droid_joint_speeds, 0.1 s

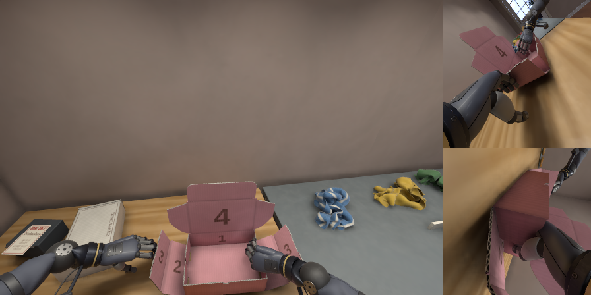R joints -10 46 -22 112 49 -19 -82, 478 -217 39, 83 -9 -55, 11 99 0, 0, tips 13 42 123, 19 54 125, 4 53 125, -12 53 121, -28 50 109. L joints 44 54 -66 90 125 -44 -85, 495 164 73, 13 -36 -92, -10 92 -38, 62, tips 15 -8 125, 21 -85 126, 4 -85 125, -13 -86 122, -27 -88 109. Torso joints 748. Base. Head -12 30. Camera 136 -17 686, 85 -18 -49, -21 -98 0

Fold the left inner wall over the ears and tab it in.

[0.01, 0.00, 0.00, 0.00, 0.00, 0.00, 0.00, 1.00, 0.000, 0.000, 0.000, 0.000, 0.000, 0.000, 0.000, 0.000, 0.000, 0.000, 0.000, 0.000, 0.000, 0.000, 0.000, -0.10, -0.33, 0.28, -0.27, 0.33, -0.44, -0.57, 0.35, 0.000, 0.000, 0.000, 0.000, 0.000, 0.000, 0.009, -0.008, 0.000, 0.000, 0.000, 0.000, 0.000, 0.000, 0.000, 0.000, 0.000, 0.000, 0.00, 0.00, 0.00]
